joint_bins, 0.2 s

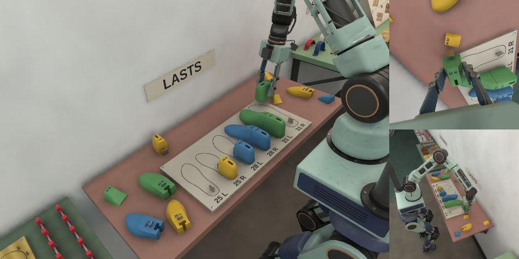R joints 12 44 -29 100 41 54 35, 462 -221 82, 4 22 -97, -99 15 0, 48. Torso joints 377. Base. Camera -107 615 724, 60 -48 -64, -68 -73 -10

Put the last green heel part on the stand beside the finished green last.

131 123 136 132 107 130 86 63 128 128 128 128
